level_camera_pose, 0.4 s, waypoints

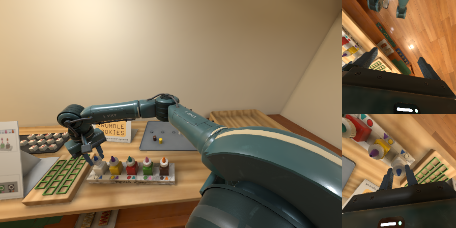R -308 403 304, 0 100 0, -60 0 -80, 32. L -318 237 -13, 0 100 0, -67 0 -74, 110. Base. Head -48 31. Camera 517, 0 52 85, 100 0 0
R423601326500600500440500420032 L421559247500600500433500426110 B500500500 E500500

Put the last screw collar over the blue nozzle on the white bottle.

R423602326500600500426500433000
